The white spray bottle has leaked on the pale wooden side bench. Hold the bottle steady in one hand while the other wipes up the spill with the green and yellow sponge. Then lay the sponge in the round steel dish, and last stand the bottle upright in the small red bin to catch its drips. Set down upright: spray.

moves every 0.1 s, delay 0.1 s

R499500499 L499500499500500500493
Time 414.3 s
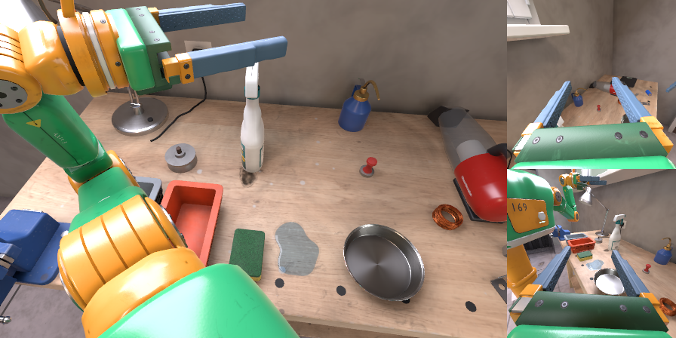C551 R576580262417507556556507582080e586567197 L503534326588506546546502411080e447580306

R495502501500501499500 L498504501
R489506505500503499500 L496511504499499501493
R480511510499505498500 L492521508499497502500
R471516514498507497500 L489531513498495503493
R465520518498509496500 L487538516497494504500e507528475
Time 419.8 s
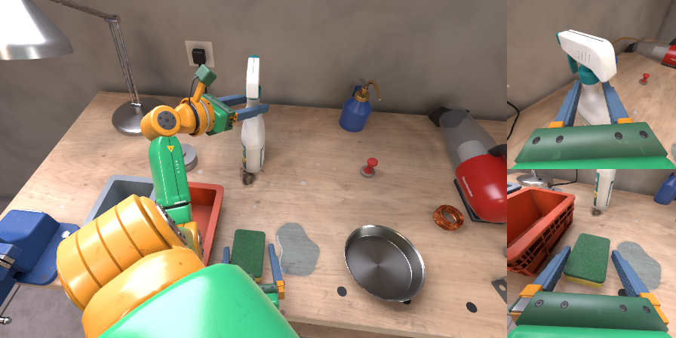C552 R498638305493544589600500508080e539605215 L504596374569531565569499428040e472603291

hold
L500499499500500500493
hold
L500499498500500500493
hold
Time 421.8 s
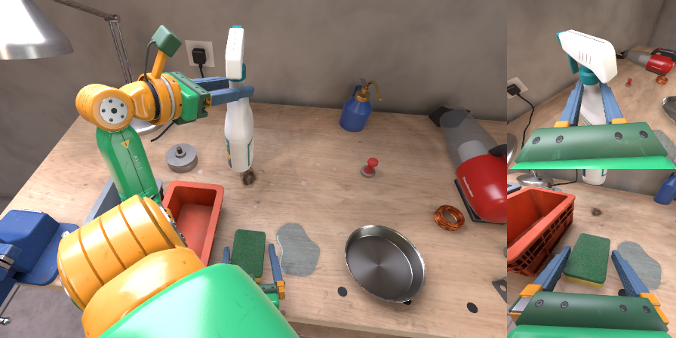C552 R498638305493544589600500508080e539604215 L496573356569531566569500428030e463599293

hold
hold
L499497497
L499497496
hold
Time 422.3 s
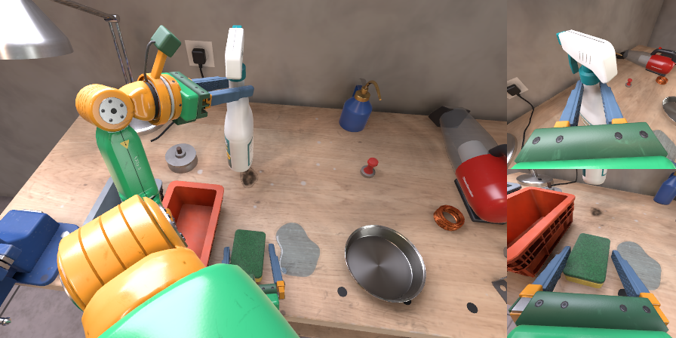C552 R498638304493544589600500508080e539604215 L496573356569531566569500428030e463599293

hold
R500499498500500500497
R500499499500500500496
R500499500500500500497
hold
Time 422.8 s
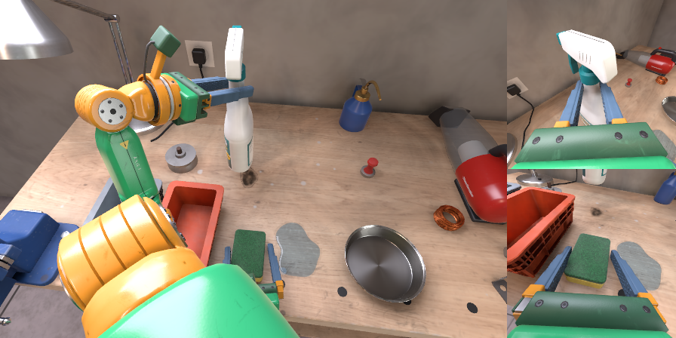C552 R498637305493544589600500508074e539604215 L496573356569531566569500428030e463599293

R500500499500500500497
R500500499
R500499500501500500497e494501499
R500499500e493501498
R500499499500500500497e495501499
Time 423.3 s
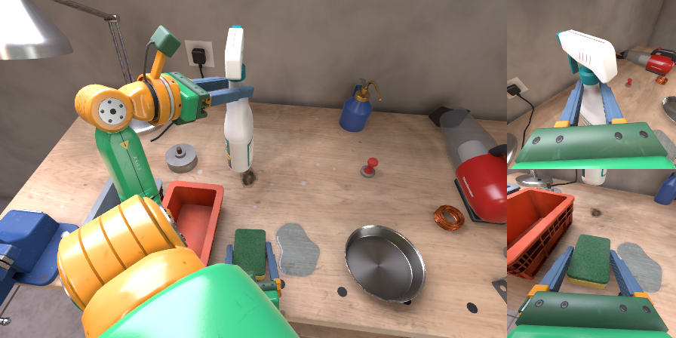C552 R498637306493544589600500508068e538605215 L496573356569531566569500428030e463599293

R503492499500498500500
R508485500500497500497
R521483503500496500500 L500497497501499500500
R533485505501497500497
R542491506
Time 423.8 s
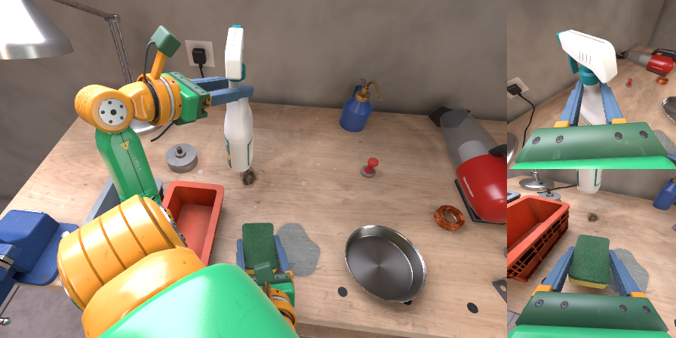C552 R505632307488545589599500513060e544604215 L496573356568531566570500428030e463600293

R546499506501502500497 L500498498
R538508505
R526514503500502500497
R512515500
R504514498500501499497
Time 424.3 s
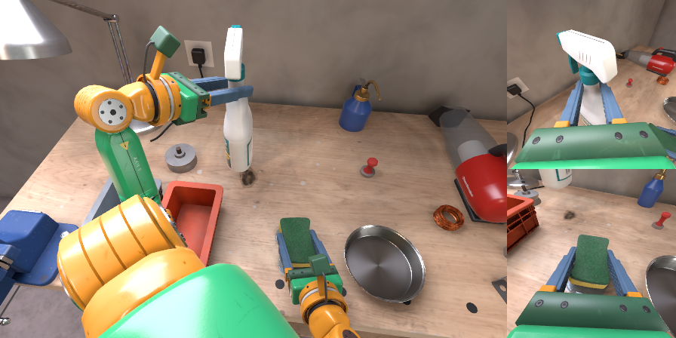C552 R523635311489544589599501512056e556600214 L496573356568531566570500428030e462600293

R500509497
hold
R500501498500500500500
R500501498
hold
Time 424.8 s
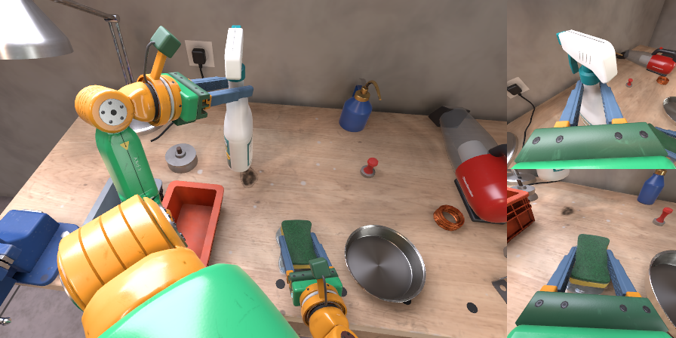C552 R524638311490544589599500511054e555601214 L496573356568531566570500428030e463600293

hold
hold
R503501501500501500500
R506500503500502500500
R508500496500502500500
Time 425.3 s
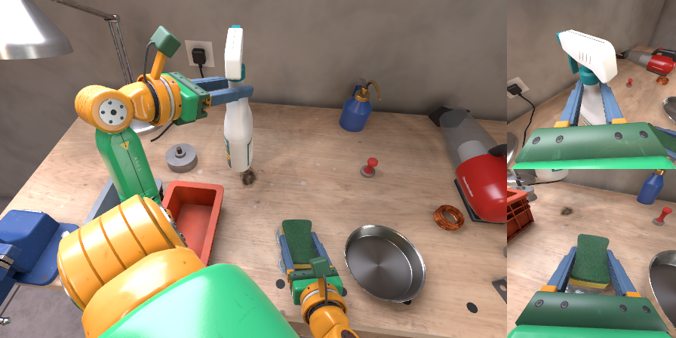C552 R524638312491544589599500510054e555601214 L496573356568531566570500428030e463600293

R506500487
R497501484500499500500
R486501487500496500500
R480501496500495500500
R480500506500495500500
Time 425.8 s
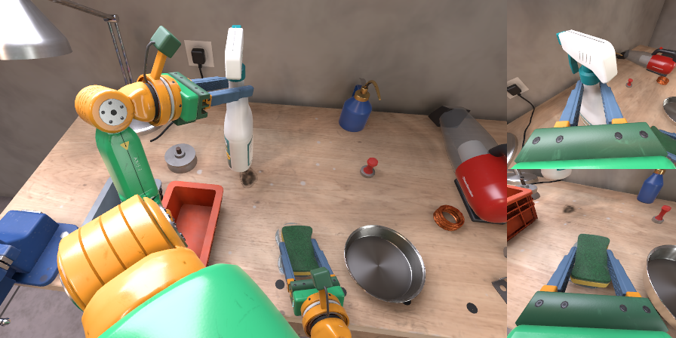C552 R522638307489544589599500513054e556601211 L496573356568531566570500428030e462600293

R487500515
R497500520500500500500
R509500518500503500500
R518500512500505500500 L501498498
R524501503500507500500
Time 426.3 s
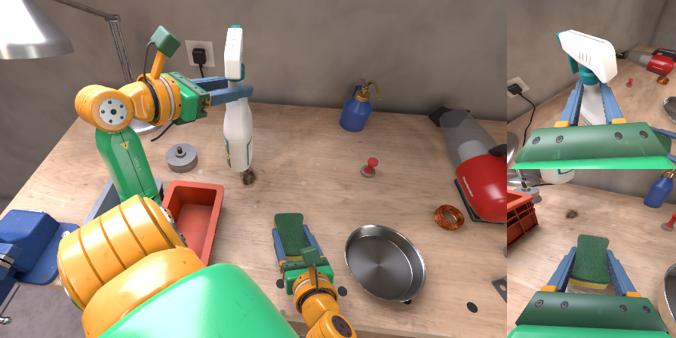C552 R521638316488544589599500513054e553600219 L496573356568531566570500428030e463600293

R525500494500507500500
R519500485500506500500
R512500479500504499500
R506501475
R501501474500499500500e504504479
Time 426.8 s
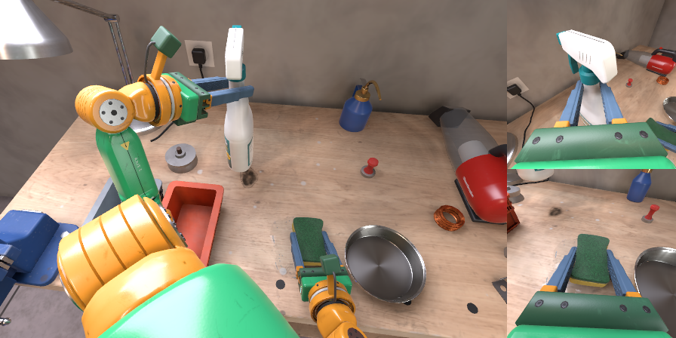C552 R530638311496544590600500504054e555600214 L496573356568531566570500428030e463600293

R493501476500496500500
R484500480500495500500
R478501487500494500500
R474501494500492500500
R473500502500492500500
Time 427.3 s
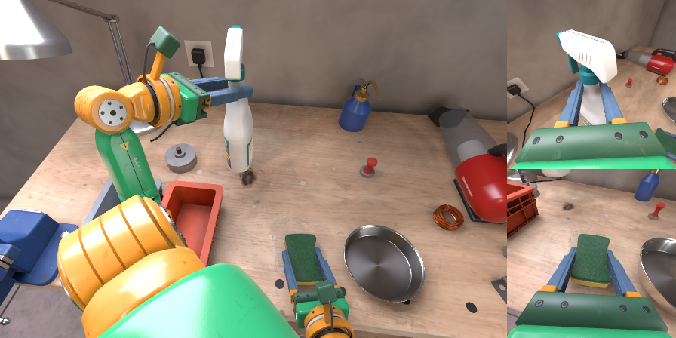C552 R523638303489544589599500512054e556602206 L496573356568531566570500428030e462600293

R476500509500494500500
R481500516500495500500
R487500520
R495500522
R502500522500501501500
